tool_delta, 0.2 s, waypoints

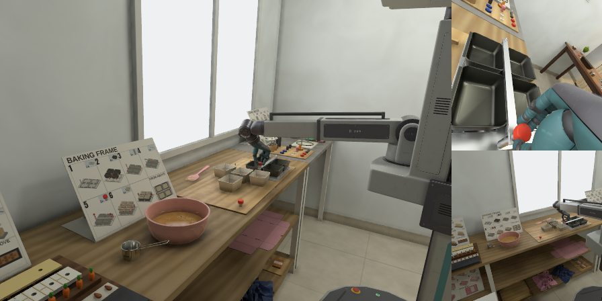R 208 478 1605, 0 100 0, 88 0 47, 17, tips 15 30 122, 25 62 123, 6 63 123, -8 28 64, -17 31 56. Base. Camera 570, 1 25 97, 100 -4 0

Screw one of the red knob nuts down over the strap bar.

R500500500500499500485t504520492i498490498m500491497r500500499l501499502 B500499500
